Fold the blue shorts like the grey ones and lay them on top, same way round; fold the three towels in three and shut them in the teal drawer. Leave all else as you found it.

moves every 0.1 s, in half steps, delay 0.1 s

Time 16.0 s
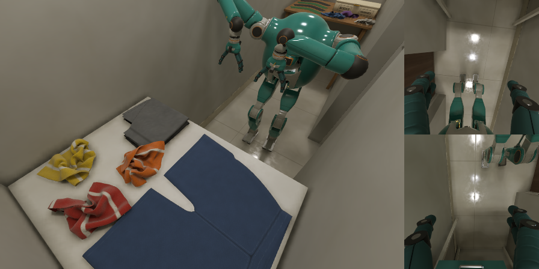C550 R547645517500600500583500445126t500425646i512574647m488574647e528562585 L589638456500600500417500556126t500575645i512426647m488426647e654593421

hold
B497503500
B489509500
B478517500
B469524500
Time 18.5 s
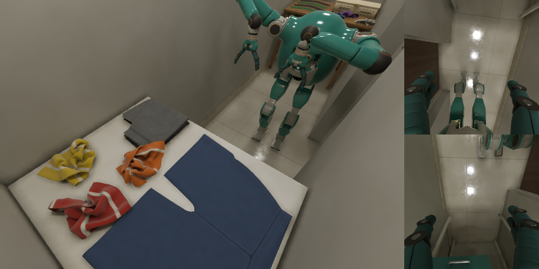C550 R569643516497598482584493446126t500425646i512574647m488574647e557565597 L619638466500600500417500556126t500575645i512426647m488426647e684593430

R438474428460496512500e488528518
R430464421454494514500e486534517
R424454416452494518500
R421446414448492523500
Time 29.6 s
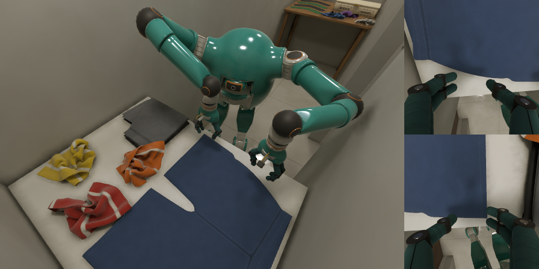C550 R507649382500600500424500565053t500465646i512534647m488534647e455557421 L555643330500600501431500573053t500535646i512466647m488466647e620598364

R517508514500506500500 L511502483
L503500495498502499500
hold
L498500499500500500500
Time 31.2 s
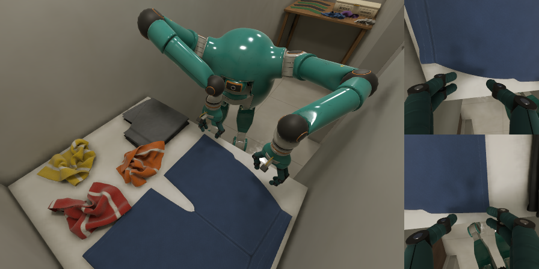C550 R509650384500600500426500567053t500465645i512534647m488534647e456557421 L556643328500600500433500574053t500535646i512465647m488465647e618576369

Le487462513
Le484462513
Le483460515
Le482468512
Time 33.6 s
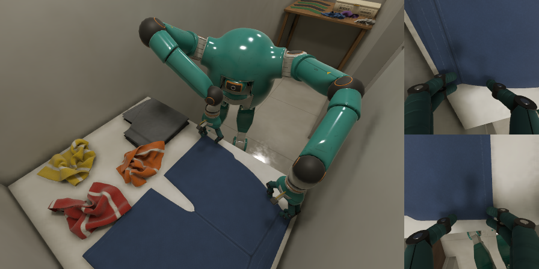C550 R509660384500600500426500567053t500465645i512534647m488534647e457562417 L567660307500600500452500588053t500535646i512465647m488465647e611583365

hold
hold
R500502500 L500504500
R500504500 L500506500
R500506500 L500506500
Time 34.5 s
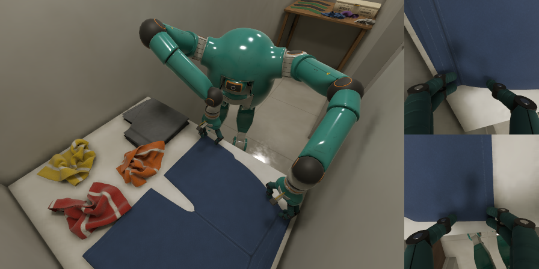C550 R509662384500600500426500567053t500465645i512534647m488534647e457563416 L567662307500600500452500588053t500535646i512465647m488465647e611584365

R500506500 L499508502
R499506502 L500506500
R499506502 L500506500
R500506500 L500506500
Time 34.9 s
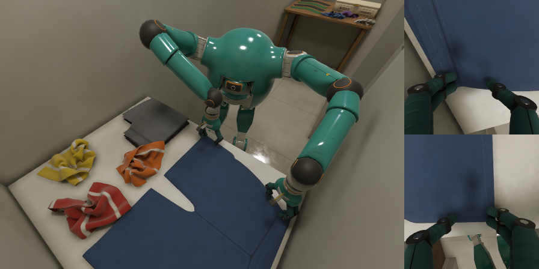C550 R509664384500600500426500567053t500465645i512534647m488534647e457564416 L567664307500600500452500588053t500535646i512465647m488465647e610585365

R500506500 L500506500
R500506500 L500506500
R500506500 L500506500
R500506500 L500506500
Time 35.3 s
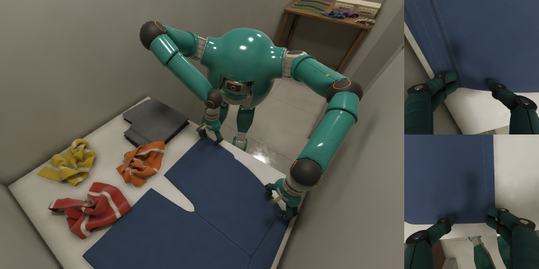C550 R509665384500600500426500567053t500465645i512534647m488534647e457564415 L567665307500600500452500588053t500535646i512465647m488465647e610585365

R500508500 L498506499
hold
hold
hold
R500506500500500500500 L500502500
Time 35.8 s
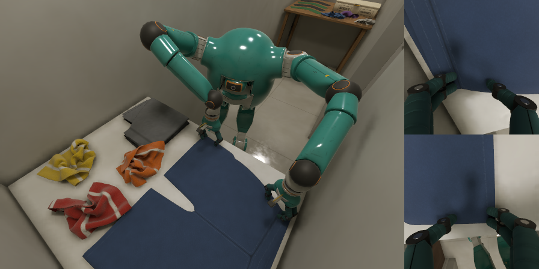C550 R509665384500600500426500567053t500465645i512534646m488534646e457565415 L567666307500600500452500588053t500535646i512465647m488465647e610586365

R500506500502500501500 L500504500498500499500
R500504500502500501500 L500506500
R500504500i500500501 L500506500
R500506500 L500508500
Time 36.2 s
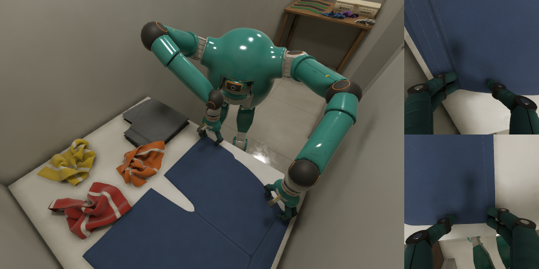C550 R509665384499600501426498567053t500465645i512534646m488534646e458565414 L567667307500600499452501588053t500535646i512465647m488465646e610586365

hold
Rt500499500
L501508498m500501500
hold
R500504500
Lm500500501
R500506500
Rt500499501 Li500500501
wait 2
L500508500500500500500t500499499
Rt500499500 L500508500498500499500
hold
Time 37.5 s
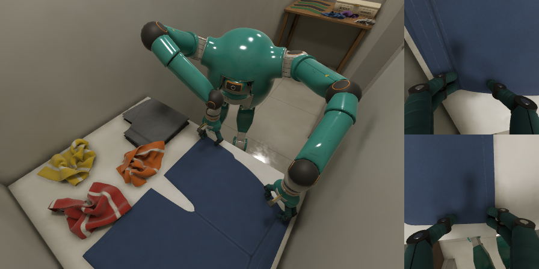C550 R509665384499600501426498567053t500465646i512534647m488534647e458565414 L567667307500600498452502587053t500536645i512466647m488466647e610586365

hold
R500504500 L500508500500500500500i500500499
hold
R500506500
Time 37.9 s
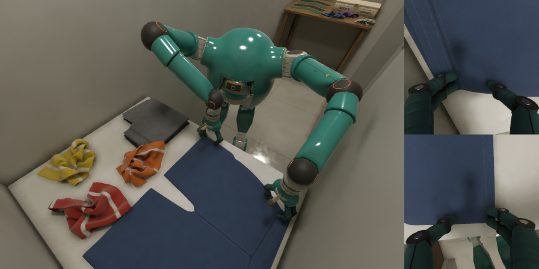C550 R509665384499600501426498567053t500465646i512534647m488534647e458565414 L567667307501600497452503587053t500536645i512466646m488466647e611585365

Ri500501500 Lt500499501
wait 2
R501506498t500505500i500495500m500495500 L500508500t500495501i500504501m500505500
R502506497 L499508502t500495500
R505506496t500505500 L499508504t500495500i500505500m500505500
R505506496t500505500i500495500m500495500 L499508504t500494500i500505500m500506500
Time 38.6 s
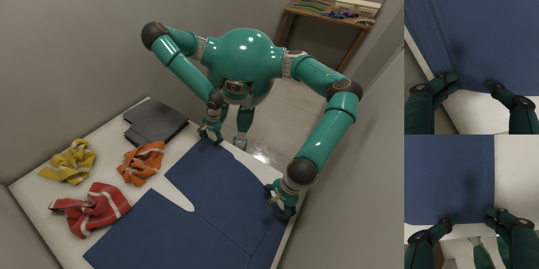C550 R510665384499600501426498567046t500468646i512532646m488531647e458565414 L566667308500600497452503588047t500533646i512468647m488469647e611585365

R502506497t500505500i500495500m500495500 L499508504i500506500
R502506497t500505500i500495500m500495500 L499508504t500494500m500506500
R505506496t500505500i500495500m500495500 L499508504t500494500i500505500m500506500
R505506496502500501500t500506500i500495500m500495500 L499508504t500494500i500506500m500506500
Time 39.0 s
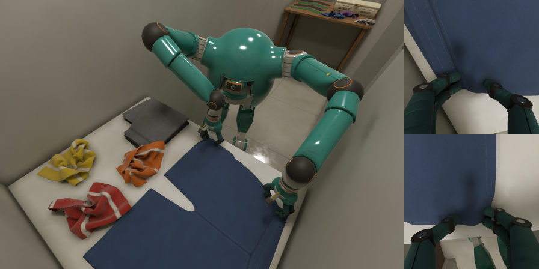C550 R511665383499600501426498567037t500473646i512527646m488526647e459565414 L566667309500600497452503588038t500528646i512473647m488473647e611585365

R505506496t500506500i500495500m500495500 L499508504t500494500i500506500m500506500
R504508498t500506500i500495500m500495500 L499510504t500494500i500506500m500506500
R502508497t500506500i500496500m500495500 L499510504t500494500i500506500m500506500
R502506497t500506500i500496500m500495500 L499508504t500494500i500506500m500506500
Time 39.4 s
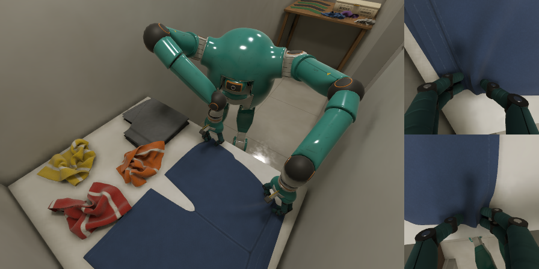C550 R512665382499600501426498567026t500478646i512522646m488520646e460565413 L565667310500600497452503588027t500523646i512479647m488479647e611584365

R502508497t500506500i500496500m500495500 L499510504t500493499i500506499m500506499
R502508497t500506499i500496500m500495500 L499510504t500493499i500507499m500506499
R501508498t500506499i500496500m500495500 L499508504t500494500i500506500m500506500
R502506497t500506500i500496500m500495500 L499508504t500494500i500506500
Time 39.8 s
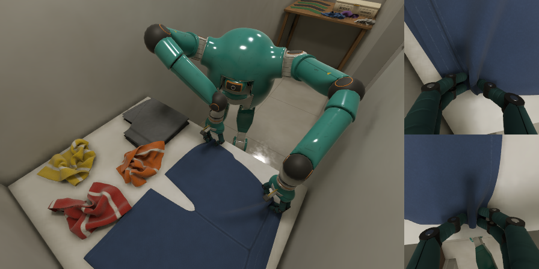C550 R513665381499600501426498567016t500484645i512518646m488515646e461566412 L564667311500600497452503587015t500517646i512485647m488485646e612584365

R504506498i500496500m500495500 L501508503t500494500i500506500m500505500
R504508498t500505500i500496500m500495500 L502510504t500494500i500507500m500505500
R502508497t500506500i500496501m500495500 L502508504t500493499i500507499m500506500
Ri500496501m500495500 Lt500499499i500507499m500505500
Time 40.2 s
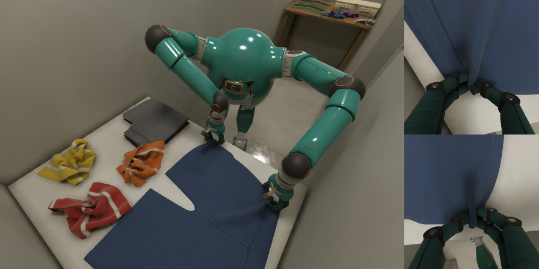C550 R513665380499600501426498567007t500489646i512514646m488510647e462566412 L564666312500600497452503587006t500512646i512490648m488490647e612583366

R499506502t500506500i500496500m500495500 Li500507499m500506500
Rt500501499i500495500m500494500 Li500507499m500506499
R499508502i500494500m500494500 Li500507499m500506499
Rm500498499 Li500506499m500506499
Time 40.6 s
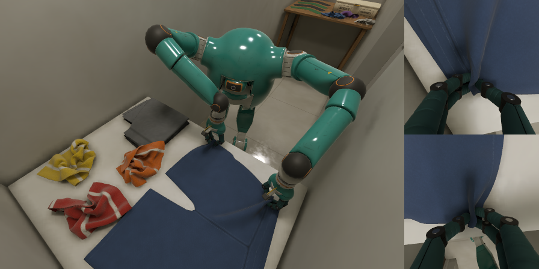C550 R513665380498600501426498567004t500489646i512511647m488507648e462566412 L564666312501600497452503587003t500514646i512495647m488494647e612583366

Ri500494500 Lm500506499
Ri500494499 Lt500488495i500509495m500508496
Rt500507497i500495498m500495498 Lt500477489i500517491m500516492
Rt500517492i500488494m500487494 Lt500470483i500522487m500521487
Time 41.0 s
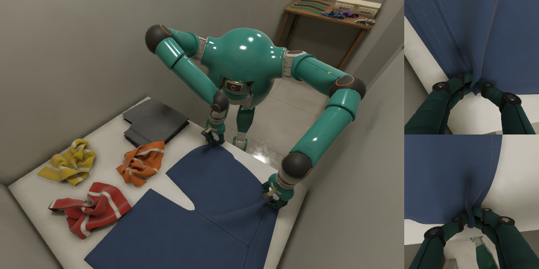C550 R513665381498600501426498567002t500488646i512507647m488507647e462566412 L564667312501600497452503587000t500513645i512498646m488496646e612583366

Rt500526485i500481490m500480490
Rt500528483i500480489m500479489 Lm500520488
hold
hold
R501492503 L502500501499500497500
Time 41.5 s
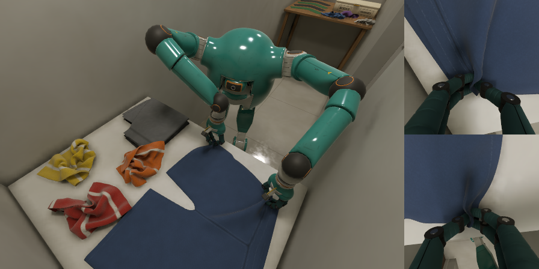C550 R514665380498600501426498567000t500490645i512506645m488504645e462566412 L564667312501600497452503587000t500512645i512498646m488497646e612583366

R499480504501500498500 L502492504501500496500
R501472506 L503484507501502496500
R503468507498500499500 L503480507499502494500
R501466506 L503478507500500493500m500520489
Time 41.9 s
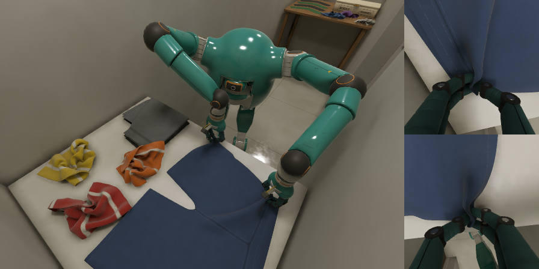C550 R514659382499600501426499567000t500491645i512505645m488504645e460563414 L564664313504600497452505588000t500511645i512498646m488497646e612581366

R501464506 L502478508500500493500
R503464507 L503478509499500494500t500473485
R502464508499500497500 L506478509499500494500
R502462508 L505476511498498492500
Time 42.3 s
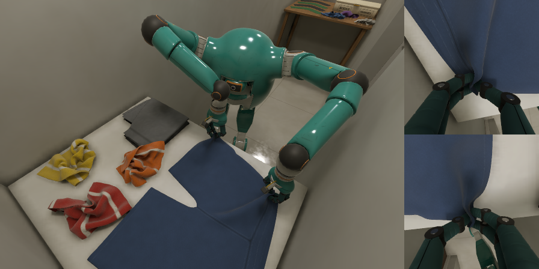C550 R514651383500600500426500567000t500491645i512505645m488504645e458560417 L565659315509600496453508588000t500511645i512498646m488497646e611577367

R503460507501498498500 L504474512498496492500
R503460509503498499500e500480514 L503474514497498493500
R503460509503500499500 L507476515497498493500
R503458509503500499500 L506474516498498492500
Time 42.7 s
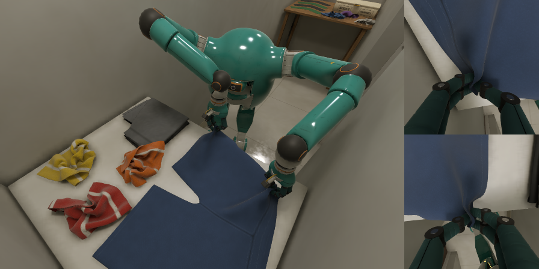C550 R515642385501600502425500566000t500491645i512505645m488504645e457555421 L566653318515599494451512587000t500511645i512498646m488497646e612573369

R503460509504500498500 L505474518498496492500
R503458509504500498500e489496512 L505474521498496492500
R503458509e484502509 L508474520498498492500
R502458511503500499500 L508472520497498493500
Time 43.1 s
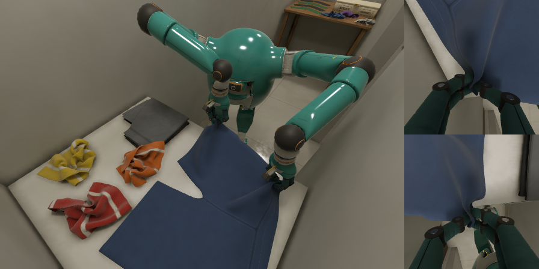C550 R516633387503600504425500566000t500491645i512505645m488504645e455554424 L568647322521598493450516585000t500511645i512498646m488497646e612568371

R502458511504498498500 L508470520497496493500
R505458511e492500509 L510472521498496492500
R504458508503500499500e489506505 L510472521498498492500e500474514
R503460509503500499500e492500504 L509472523497496491500e500474514
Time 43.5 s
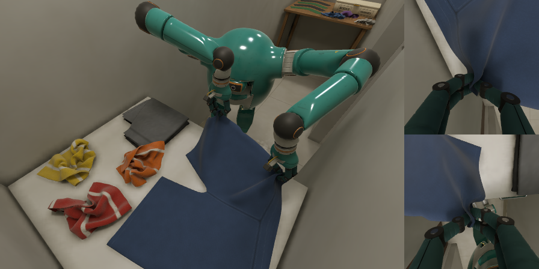C550 R516624390504600506425499566000t500491645i512505645m488504645e453554425 L570641327527596492450521584000t500511645i512498646m488497646e613563373

R503460509503500499500 L507470522497496491500e506484509
R503460509501500498500e495498507 L508472520498496492500e512496503
R503460507501500498500e492506502 L511472520497494493500
R502462508503500499500 L510470521497494493500
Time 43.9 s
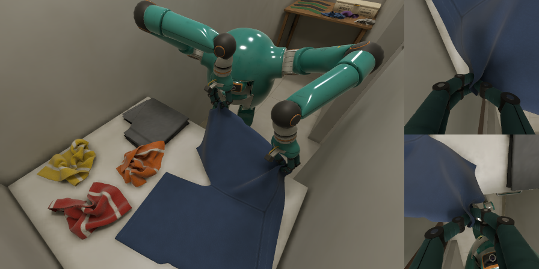C550 R517615392505600507424499565000t500491645i512505645m488504645e452554427 L572634331533594490448526581000t500511645i512498646m488497646e615561375

R502462508503498499500 L508470520498494492500
R503462507 L510472521498494492500
R503466507501500498500e499500502 L510474521500496493500
R504468508501500498500e496508495 L509474518499496494500
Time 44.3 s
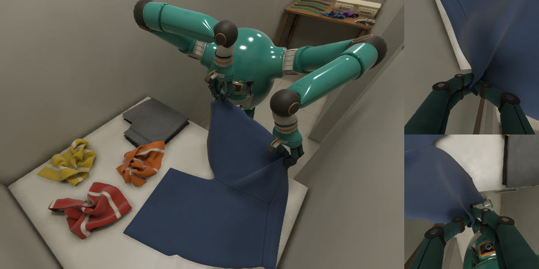C550 R517606393505600508424499565000t500491645i512505645m488504645e452552428 L574628336538592491446530579000t500511645i512498646m488497646e615557377

R503468507 L509474518497496493500
R501468506 L509474518497496493500
R501472506503500499500 L508478517499496494500
R502484504 L503486509
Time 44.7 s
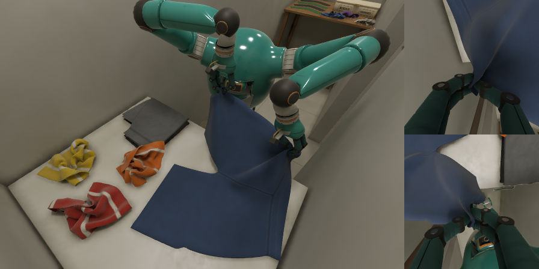C550 R517600395506599509424499565000t500491645i512505645m488504645e452552428 L576622340543590490446534577000t500511645i512498646m488497646e616554380

hold
hold
hold
hold
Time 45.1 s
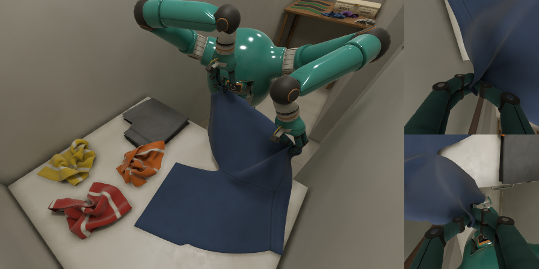C550 R518599395506599510424498565000t500491645i512505645m488504645e452552428 L576622340543590490445534577000t500511645i512498646m488497646e616554380

hold
hold
hold
hold
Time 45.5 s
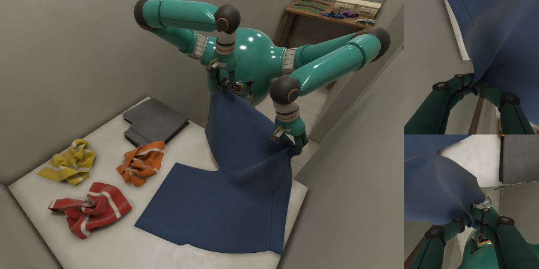C550 R518599395506599510424498565000t500491645i512505645m488504645e452552428 L576622340543590490445534577000t500511645i512498646m488497646e616554380

hold
hold
hold
hold
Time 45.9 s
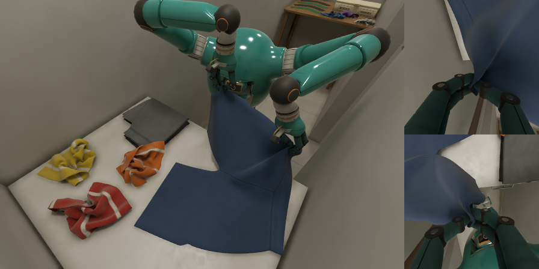C550 R518599395506599510424498564000t500491645i512505645m488504645e452552428 L576622340543590490445534577000t500511645i512498646m488497646e616554380

hold
hold
hold
hold
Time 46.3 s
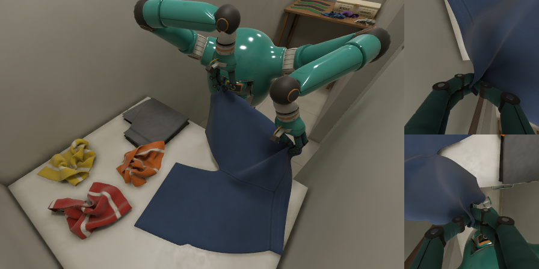C550 R518599395506599510424498565000t500491645i512505645m488504645e452552428 L576622340543590490445534577000t500511645i512498646m488497646e616554380

R499490504498498499500 L501496503499498502500
R499480509 L499494504
R498474513 L497492505497496501500
R498472513 L497492505
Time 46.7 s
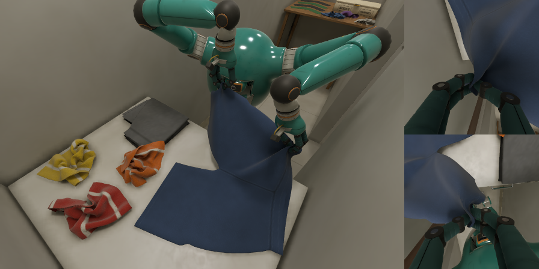C550 R517596396506599509423499564000t500491645i512505645m488504645e452551429 L576621341542590490444535575000t500511645i512498646m488497646e616553380

R500470514 L497490505498496499500
R500470514499498502500 L498490506497496501500
R500470514 L499490504497496501500
R500470514 L499492504497496501500
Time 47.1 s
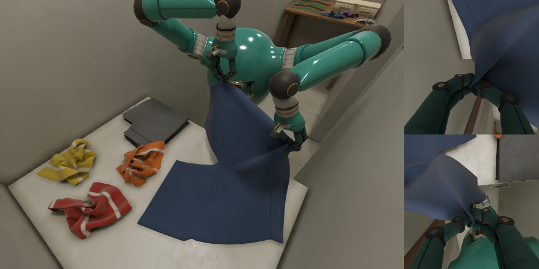C550 R517589399506600508422499563000t500491645i512505645m488504645e452548431 L575618342543590490442536573000t500511645i512498646m488497646e616552381

R499472512 L498492503
R498478511 L498494503500496500500
R498486506
L500500500
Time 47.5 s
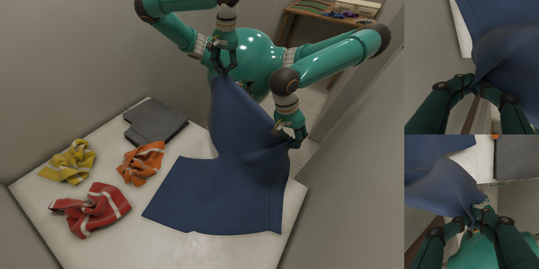C550 R517585401506600508422499563000t500491645i512505645m488503645e453547433 L574617343543590491440536571000t500511645i512498646m488497646e616552381

hold
hold
hold
hold
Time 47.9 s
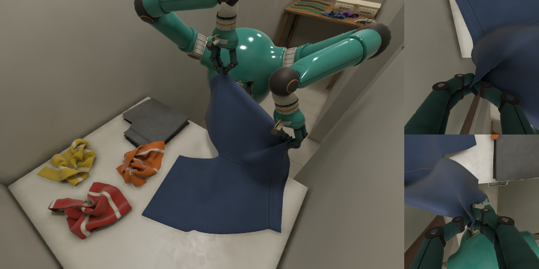C550 R517585401506599508422499563000t500491645i512505645m488503645e453547433 L574617343543590491440536571000t500511645i512498646m488497646e616552381

hold
hold
hold
hold
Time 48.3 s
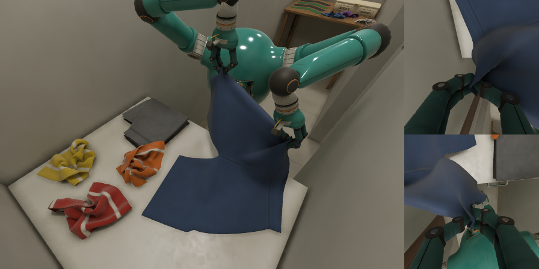C550 R517585401506599508422499563000t500491645i512505645m488503645e453547433 L574617343543590491440536571000t500511645i512498646m488497646e616552381

hold
hold
hold
hold
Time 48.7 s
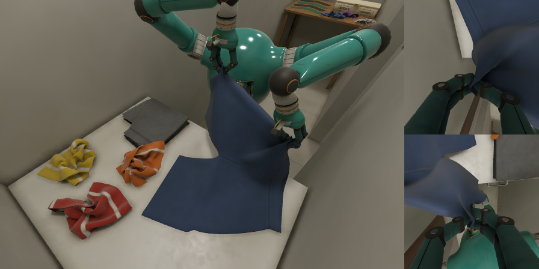C550 R517585401506599508422499563000t500491645i512505645m488503645e453547433 L574617343543590491440536571000t500511645i512498646m488497646e616552381

hold
R494508491500498500500 L501504498499498502500
R486516481500496500500 L498508499499494502500
R482520473500496500500e493510495 L495512497501492503500
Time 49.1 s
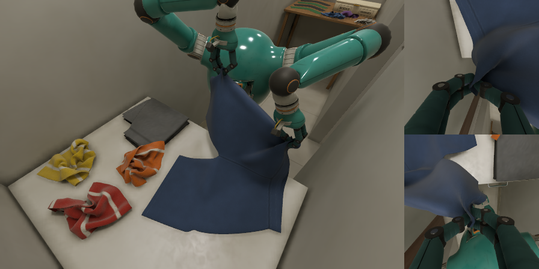C550 R516586399506599508421499562000t500491645i512505645m488503645e452548432 L574618343542590491438536570000t500511645i512498646m488497646e616552381

R480520472500496500500 L495512497502492504500
R483520472500494500500 L495510497502492504500
R483522469500494500500 L494510498501492503500
R481522468500494500500 L492510497501490503500
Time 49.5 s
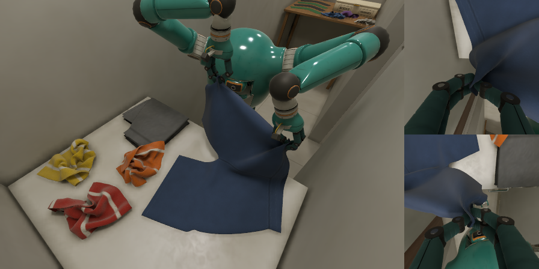C550 R512591393506599509419499559000t500491645i512505645m488503645e451551429 L573620342540591495433533566000t500511645i512498646m488497646e615553380

R479522466500494500500 L493510495502490504500
R481522468500494500500 L493512493502490504500
R480522465499496502500 L493512493502490504500
R479524464499496502500 L493512493501490506500
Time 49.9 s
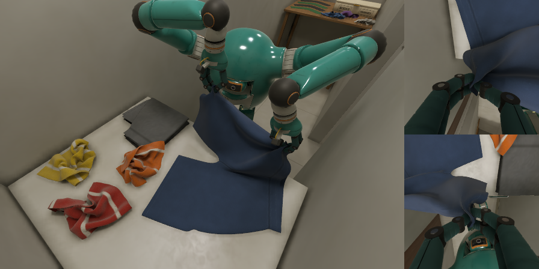C550 R508596385505599509417499555000t500491645i512505645m488503645e450555426 L571623341538593499427530561000t500511645i512498646m488497646e613555378

R480522462500494500500 L493512493501490506500
R480522462500494500500 L492512490502490504500
R480520462500494500500e502512489 L493512488502490504500
R478520461499494502500e504510491 L493512488501490506500
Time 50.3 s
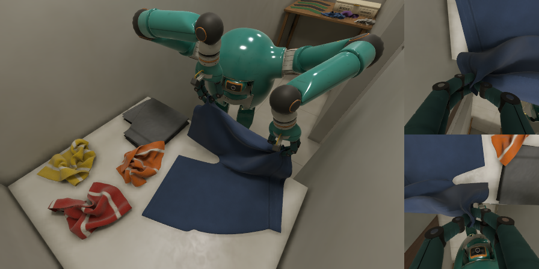C550 R503601377505599510414499552000t500491645i512505645m488503645e451559423 L570626339535594503422527556000t500511645i512498646m488497646e612558377

R478520461497496501500 L493512488501490506500
R478520461497496501500 L493512488502492504500e488504497
R477520460499496502500 L492512487502492504500
R478518461500496500500 L491512484502492504500
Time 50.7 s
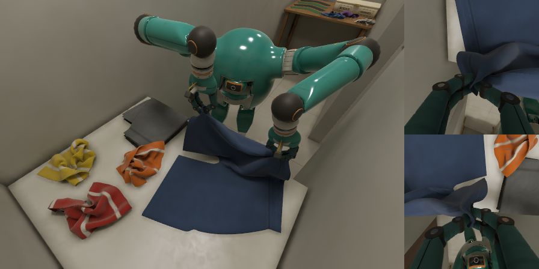C550 R498605368504599509413499549000t500491645i512505645m488503645e452562420 L568629336531595507417523551000t500511645i512498646m488497646e610559375

R481518460500496500500 L492512483502492504500
R481518460499496502500 L491512482501492506500
R481518460 L490512483501492506500
R483516462497496501500 L491512482501492503500
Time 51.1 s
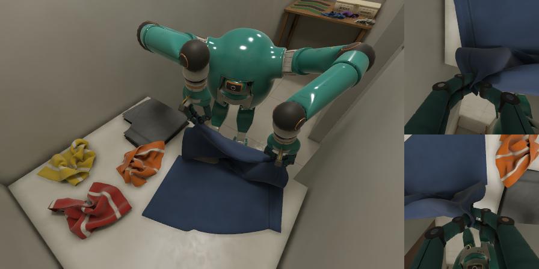C550 R494609359504599510412499547000t500491645i512505645m488503645e455566415 L566631332527596510413520546000t500511645i512498646m488497646e607563373

R482514463 L490510479501494503500
R483514464499496502500 L491510482502494504500
R483514464 L491510482502494504500
R485512465500498500500 L492510480502494504500
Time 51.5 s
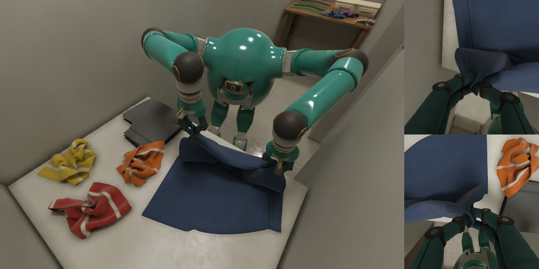C550 R491612350504600509410499544000t500491645i512505645m488503645e459569411 L564634328524596513411517542000t500511645i512498646m488497646e604566371

R485512468498496499500 L492508483501494503500
R486510471 L492508483501494503500
R486508474499498502500 L492508483501494503500
R492504483
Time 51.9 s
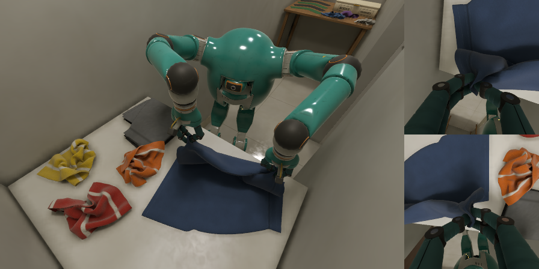C550 R488615344504600509409500542000t500491645i512505645m488503645e464572408 L562636324522596515409515538000t500511645i512498646m488497646e601570370

hold
hold
hold
R500500500
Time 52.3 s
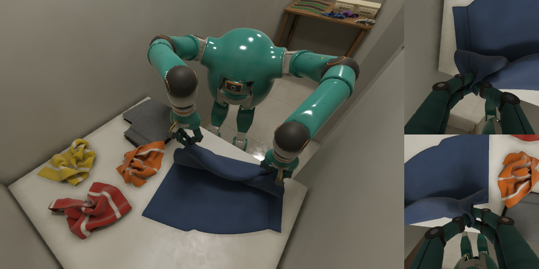C550 R487615343504600508409500542000t500491645i512505645m488503645e465572407 L562636324521597515408515537000t500511645i512498646m488497646e600570370

hold
hold
hold
hold
